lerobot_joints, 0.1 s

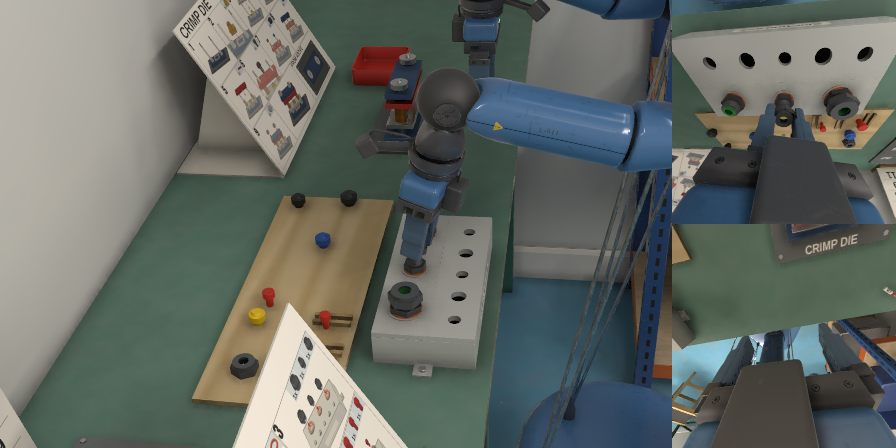R joints -14 -16 130 0 -114 14, 315 -158 130, 0 0 -100, 0 -100 0, 94. L joints 6 -18 123 4 -93 161, 366 228 87, 21 -5 -98, 25 97 1, 26. Torso joints 810. Base. Camera 181 1307 857, 22 -80 -55, -97 -21 -8
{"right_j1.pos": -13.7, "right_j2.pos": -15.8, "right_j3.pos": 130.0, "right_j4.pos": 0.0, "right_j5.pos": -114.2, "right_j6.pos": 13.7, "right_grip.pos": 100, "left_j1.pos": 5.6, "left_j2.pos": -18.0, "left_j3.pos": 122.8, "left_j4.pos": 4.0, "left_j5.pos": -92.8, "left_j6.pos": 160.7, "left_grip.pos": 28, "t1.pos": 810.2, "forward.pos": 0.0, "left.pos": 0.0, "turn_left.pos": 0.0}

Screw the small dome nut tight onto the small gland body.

{"right_j1.pos": -13.7, "right_j2.pos": -15.7, "right_j3.pos": 130.0, "right_j4.pos": 0.0, "right_j5.pos": -114.3, "right_j6.pos": 13.7, "right_grip.pos": 100, "left_j1.pos": 5.8, "left_j2.pos": -18.0, "left_j3.pos": 122.4, "left_j4.pos": 4.0, "left_j5.pos": -92.5, "left_j6.pos": 160.5, "left_grip.pos": 0, "t1.pos": 810.2, "forward.pos": -0.1, "left.pos": -0.2, "turn_left.pos": 0.0}
